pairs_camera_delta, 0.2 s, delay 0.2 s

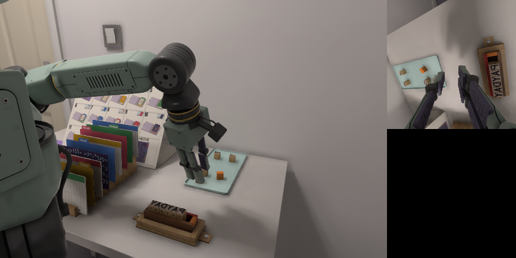R 14 90 564, 20 80 57, -59 56 -58, 27. Base. Camera 387, 0 -94 -33

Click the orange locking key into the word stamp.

position x=+29 y=-15 z=+59 rotation rx=+13.7 ry=+19.2 rz=+9.0
